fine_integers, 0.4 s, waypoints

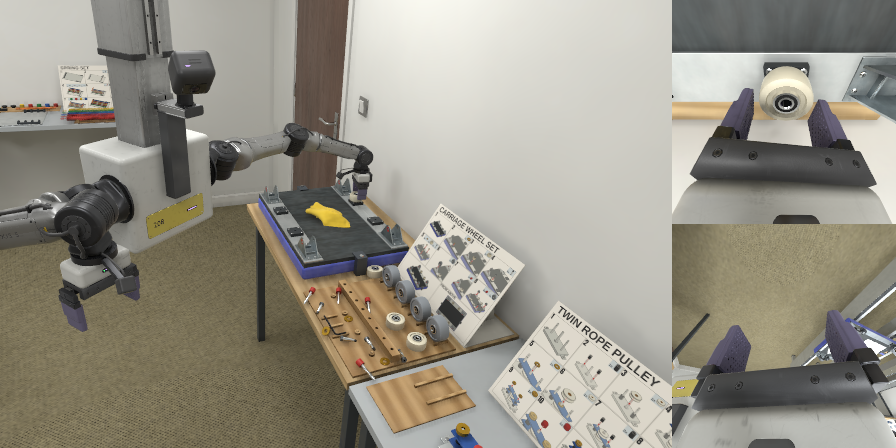R 406 -448 399, 0 0 -100, 0 -100 0, 94. L 247 869 113, 1 1 -100, -68 73 0, 68. Base. Camera 1060 -832 932, -42 78 -46, 86 50 7
40631,-44823,39924,31404,15,1,9400,24680,86948,11278,-11407,29151,106,6825,0,0,0

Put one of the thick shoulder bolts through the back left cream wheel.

40634,-44808,39918,31406,15,2,9400,26434,88502,14375,-11394,29153,121,6825,-16,5,1
